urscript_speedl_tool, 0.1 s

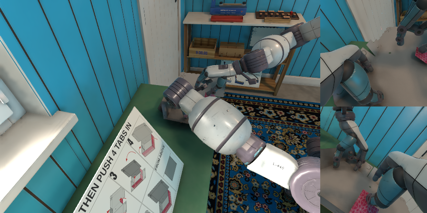R 163 586 738, -42 90 9, -89 -43 17, 24, tips 22 27 153, 22 89 155, 9 54 93. L 46 630 653, 21 97 10, 43 0 -90, 42, tips 24 -15 153, 21 -100 154, 9 -54 93. Base. Camera 1391, -5 68 74, 100 8 0

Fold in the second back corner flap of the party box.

speedl(in_tool([-0.001, -0.025, -0.001, 0.34, 0.07, 0.08]), a=5) # right
rq_move(217) # right
set_thumb([0.000, 0.000, 0.000]) # right
set_index([0.000, 0.000, 0.000]) # right
set_middle([0.000, 0.000, 0.000]) # right
speedl(in_tool([0.000, 0.000, 0.000, 0.00, 0.00, 0.00]), a=5) # left
rq_move(174) # left
set_thumb([0.000, 0.000, 0.000]) # left
set_index([0.000, 0.000, 0.000]) # left
set_middle([0.000, 0.000, 0.000]) # left
set_base([0.000, 0.000, 0.00])
